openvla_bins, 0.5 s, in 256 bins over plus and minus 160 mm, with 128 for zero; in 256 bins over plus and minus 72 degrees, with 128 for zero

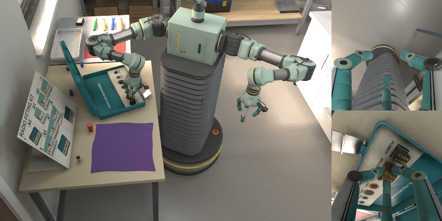R -193 -100 1725, -19 61 77, -89 22 -39, 20, tips 0 -16 146, 16 10 146, -16 10 146. L 385 17 1476, -2 68 73, -49 63 -60, 64, tips 0 40 147, 34 -20 147, -34 -20 147. Base. Camera 1259, 2 -68 -73

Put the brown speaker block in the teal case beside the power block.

127 130 131 125 132 125 8 128 128 128 128 128 128 128 128 128 128 128 128 128 128 128 115 128 128 128 128 128 128 128 128 128 128 128 128
